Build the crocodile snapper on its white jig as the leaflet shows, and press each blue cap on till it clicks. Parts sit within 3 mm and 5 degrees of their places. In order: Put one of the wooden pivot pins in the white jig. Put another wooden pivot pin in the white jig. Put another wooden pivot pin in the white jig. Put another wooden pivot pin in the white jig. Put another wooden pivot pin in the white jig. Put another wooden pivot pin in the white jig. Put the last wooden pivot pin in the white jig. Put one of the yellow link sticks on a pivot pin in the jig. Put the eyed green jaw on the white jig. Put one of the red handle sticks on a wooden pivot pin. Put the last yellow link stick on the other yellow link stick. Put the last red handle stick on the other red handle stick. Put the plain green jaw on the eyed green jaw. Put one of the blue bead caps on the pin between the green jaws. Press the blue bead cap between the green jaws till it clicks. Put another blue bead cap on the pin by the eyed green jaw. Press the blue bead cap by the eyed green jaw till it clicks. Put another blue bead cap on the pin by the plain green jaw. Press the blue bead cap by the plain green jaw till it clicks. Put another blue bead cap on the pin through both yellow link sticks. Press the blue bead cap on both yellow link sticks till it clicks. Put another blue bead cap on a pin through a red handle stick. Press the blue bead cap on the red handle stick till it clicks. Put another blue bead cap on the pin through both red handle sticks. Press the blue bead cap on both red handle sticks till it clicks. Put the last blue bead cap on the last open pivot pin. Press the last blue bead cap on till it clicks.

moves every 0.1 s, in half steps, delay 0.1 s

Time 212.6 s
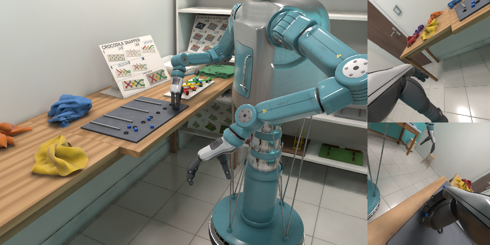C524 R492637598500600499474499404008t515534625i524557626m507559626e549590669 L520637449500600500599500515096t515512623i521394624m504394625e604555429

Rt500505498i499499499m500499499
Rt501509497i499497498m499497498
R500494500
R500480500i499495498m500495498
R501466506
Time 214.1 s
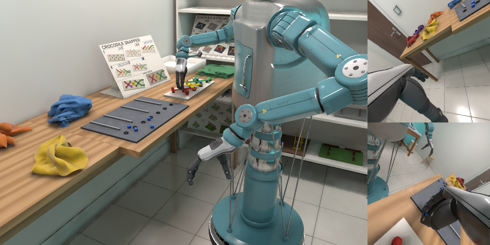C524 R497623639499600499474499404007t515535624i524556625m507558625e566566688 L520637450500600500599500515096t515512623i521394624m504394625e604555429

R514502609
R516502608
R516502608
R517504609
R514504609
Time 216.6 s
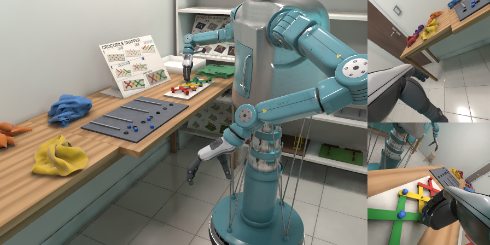C524 R505631696500600500474500403007t515535624i524557626m506558625e567566688 L520637449500600500599500515096t515512623i521394624m504394625e604555429

hold
Ri499495498
Rt501508498
hold
hold
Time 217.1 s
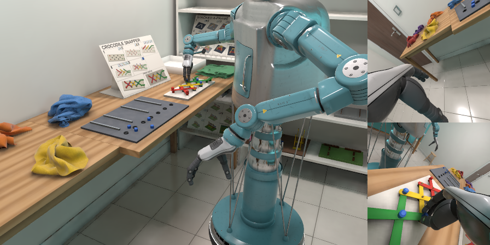C524 R505632696500600500474500404007t515535624i524556625m506558625e566566688 L520637449500600500599500515096t515512623i521394624m504394625e604555429

hold
Rt500504499i500498499m500498499
Rt500500499i500499500m500499500
Rt500499500i500501500m500501500
Rt500499500i500502500m500502500
Rt500498500i500503500m500503500
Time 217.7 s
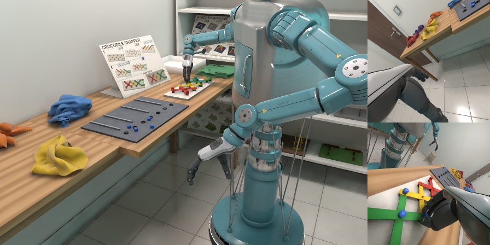C524 R505632696500600500474500404010t515533624i524558625m506559625e566566688 L520637449500600500599500515096t515512623i521394624m504394625e604555429

Rt500498500i500503500m500503500
hold
Ri500502500
R500496500
R499490502
R499488502
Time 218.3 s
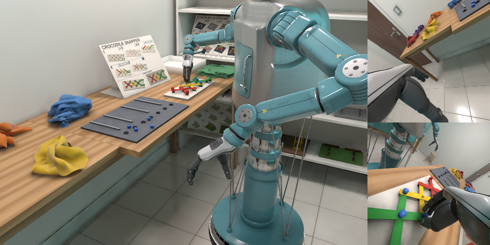C524 R505632696500600500474500404015t515532624i524561626m506562625e567566688 L520637449500600500599500515096t515512623i521394624m504394625e604555429

hold
hold
hold
Rt501506500i500494500m500495500
hold
Ri500494500m500495500
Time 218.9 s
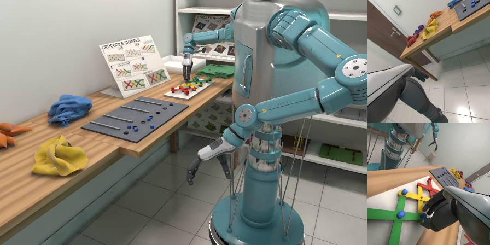C524 R505630696500600500474500404010t515534625i524559626m506560626e567565689 L520637449500600500599500515096t515512623i521394624m504394625e604555429

Rt500505500i500494500m500495500
Rt499500500m500495500
Rt500506498i499496498m500497498
Rt501508497
Rt501511497i499497499m500497498
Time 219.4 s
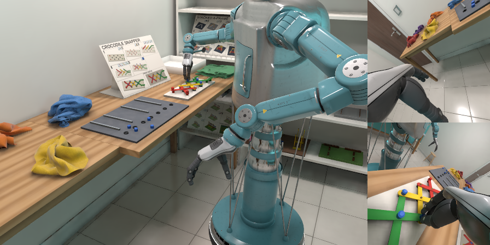C524 R504630696500600500474500404002t515536625i524552626m506555626e567565689 L520637449500600500599500515096t515512623i521394624m504394625e604555429

R500506500t501508498m500495499
R500512500m500494498
R500520500501500498500
R503528500
R504530501
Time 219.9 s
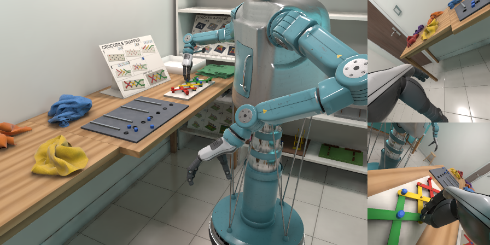C524 R504631696500600500474500403000t515538624i524552626m506556626e566566688 L520637449500600500599500515096t515512623i521394624m504394625e604555429

hold
hold
hold
hold
hold
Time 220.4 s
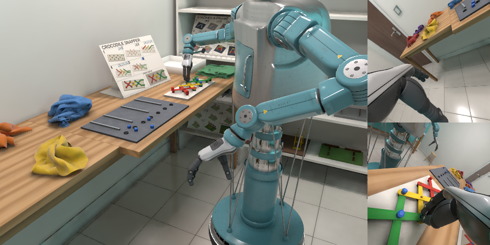C524 R504631696500600500474500403001t515537625i524551625m506555625e566566688 L520637449500600500599500515096t515512623i521394624m504394625e604555429

R504512501t500506498m500497499
R504500501t500502500i500499500m500499500e507492503
R504500501t500499500i500501500m500501500
Rt500498500i500501500
R500508500t500498500i500502500m500502500
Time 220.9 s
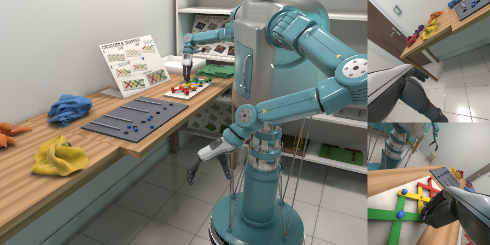C524 R504630696500600500474500403002t515537625i524552626m506556626e567565689 L520637449500600500599500515096t515512623i521394624m504394625e604555429

R500514500t500497500i500503500m500503500
Rt500494500i501510501m500506500
Rt501494500i501512501m500507500
Ri500510499
Rt501500500i499502499m500501500
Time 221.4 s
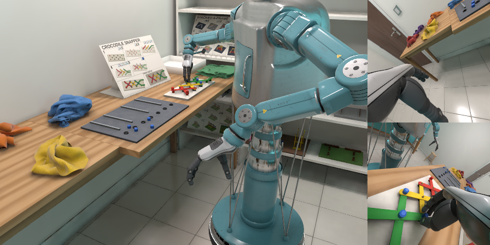C524 R505632696500600500474500403017t515530625i525563626m506563625e566565689 L520637450500600500599500515096t515512623i521394624m504394625e604555429

Rt500502500i499499500m500498500
Rt500507500i499496501m500495500
Ri500495500m500495500
Rt500506500i500493500m500494500
Rt500500499i500493500m500499500
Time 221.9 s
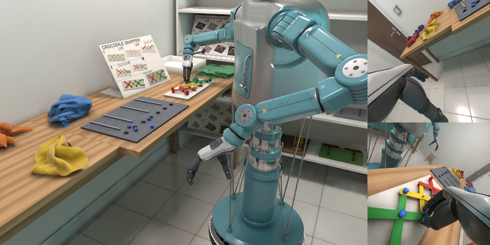C524 R505632696500600500474500403010t516535625i524560626m506560626e566565689 L520637449500600500599500515096t515512623i521394624m504394625e604555429

Ri500494499m500500499
Rt500504499i499498499m500497499
Rt500510498i499498499m500495498
hold
R500498500t501510497i499497499m500495498
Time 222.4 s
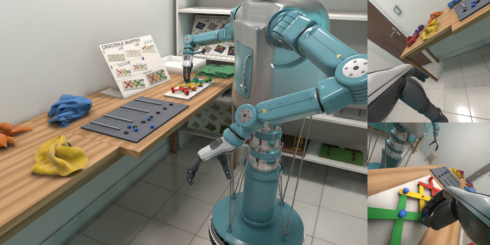C524 R505632696500600500474500403007t515535625i524556626m506559626e566565689 L520637449500600500599500515096t515512623i521394624m504394625e604555429

R500496500i499496498
R500494500
Rm499494498
hold
hold
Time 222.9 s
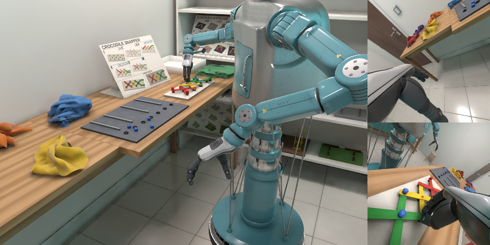C524 R505631696500600500474500403006t516536624i524556625m506559626e566565689 L520637449500600500599500515096t515512623i521394624m504394625e604555429

hold
hold
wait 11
R500502500t500508498i499497499m500494497
R500504500t500504499i500499500m500497499
R500506500t500500499i500501500m500501500
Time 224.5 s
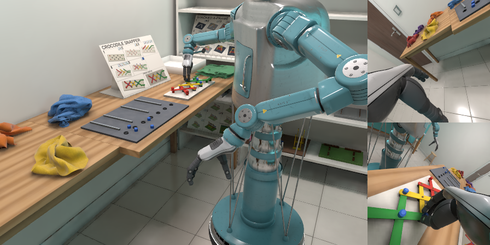C524 R505632696500600500474500403006t515535625i524556625m506558626e566565689 L520637449500600500599500515096t515512623i521394624m504394625e604555429

R500506500t500499500
Rt500499500i500502500m500502500
Rt500498500i500502500m500502500
Rt500497500i500504500m500504500
Rt500494500i500507500m500507500
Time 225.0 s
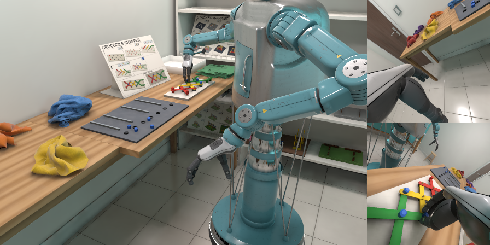C524 R505632696500600500474500403011t515533625i524559625m506561626e566565689 L520637449500600500599500515096t515512623i521394624m504394625e604555429

R500498500t500496500m500507500
R500484500
R498470496m500500499
R492462475500496500500m500498500
R483462451500494500500
